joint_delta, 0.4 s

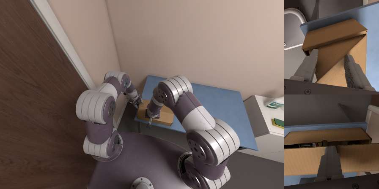R joints -42 27 43 100 96 -7 -62, 338 26 1005, 19 1 -98, -13 99 -1, 0. L joints 3 27 71 59 37 25 -153, 442 152 960, 7 -26 -96, 89 -41 17, 54. Torso joints 900. Base. Camera 12 19 1764, 55 14 -82, 24 -97 0

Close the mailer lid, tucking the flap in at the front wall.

R471521491479599479503504 L500501499500499499502499 B500500500
